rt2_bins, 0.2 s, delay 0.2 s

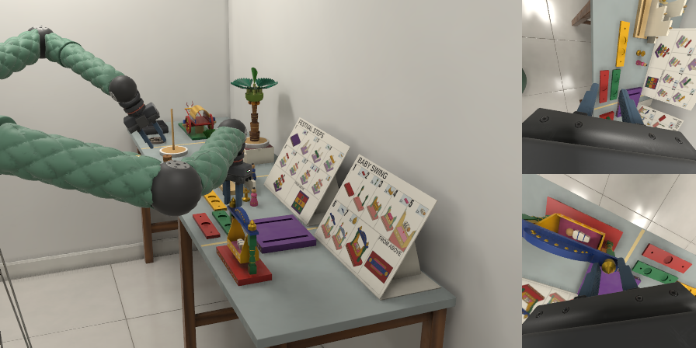R 808 -127 172, 0 0 -100, -55 83 0, 31. L 677 242 273, 47 -3 -88, 86 -21 47, 38. Base. Camera 209 -1742 867, 37 87 -33, 92 -39 0

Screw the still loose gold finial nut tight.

0 127 128 128 129 127 129 255 128 128 128 128 128 128 167 128 128 128
